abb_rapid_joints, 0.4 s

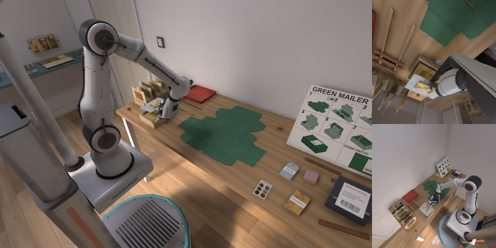R joints 9 12 128 26 69 37, 480 147 114, 4 97 -26, -11 -25 -96, 0, tips 21 60 175, 23 76 178, 9 64 90, -15 61 80, -31 60 72. Torso joints 477. Base. Camera -144 -701 749, 55 58 -60, 66 -74 -10
MoveAbsJ [9.3,12.3,127.7,26.0,69.2,36.8], vmax, fine, tool0;
g_MoveTo 0.0;
Set_thumb [21.2,59.8,175.5];
Set_index [23.2,75.9,177.8];
Set_middle [9.1,63.8,89.6];
Set_ring [-14.7,60.7,79.7];
Set_little [-31.4,59.5,72.5];
Set_torso [476.7];
Set_base [0.0,0.0,0.0];

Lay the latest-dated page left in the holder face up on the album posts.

MoveAbsJ [8.4,11.7,126.9,23.5,69.5,39.7], vmax, fine, tool0;
g_MoveTo 0.6;
Set_thumb [27.0,88.4,162.7];
Set_index [29.4,46.4,163.7];
Set_middle [9.0,63.2,89.8];
Set_ring [-14.2,60.4,79.0];
Set_little [-30.3,58.7,72.3];
Set_base [0.0,0.1,0.0];
